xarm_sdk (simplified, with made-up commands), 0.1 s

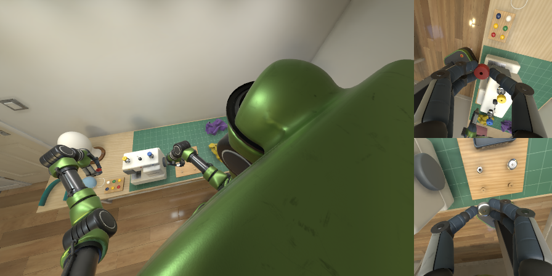R 448 -200 930, -2 -3 -100, -69 -73 3, 19, tips 0 -18 144, 12 18 146, -12 19 146. L 703 122 1090, -17 10 -98, 82 -54 -19, 18, tips 0 18 145, 12 -17 145, -12 -17 146. Base. Camera 77 -54 1832, 33 -41 -85, -78 -62 0
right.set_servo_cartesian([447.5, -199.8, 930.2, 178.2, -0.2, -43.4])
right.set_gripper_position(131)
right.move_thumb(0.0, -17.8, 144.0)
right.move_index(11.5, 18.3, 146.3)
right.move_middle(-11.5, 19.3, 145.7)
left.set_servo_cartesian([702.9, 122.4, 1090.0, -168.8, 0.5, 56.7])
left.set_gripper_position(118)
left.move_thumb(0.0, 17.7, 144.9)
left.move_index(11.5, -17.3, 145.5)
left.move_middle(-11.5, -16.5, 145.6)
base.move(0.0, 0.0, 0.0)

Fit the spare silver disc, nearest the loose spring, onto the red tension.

right.set_servo_cartesian([452.9, -196.5, 1008.0, 178.2, 0.4, -43.9])
right.set_gripper_position(30)
right.move_thumb(0.0, 1.2, 135.4)
right.move_index(11.5, 0.9, 139.4)
right.move_middle(-11.5, 3.9, 139.9)
left.set_servo_cartesian([703.3, 122.4, 1089.9, -168.8, 0.5, 56.7])
left.set_gripper_position(14)
left.move_thumb(0.0, 3.5, 139.3)
left.move_index(11.5, -4.6, 140.7)
left.move_middle(-11.5, -7.3, 142.7)
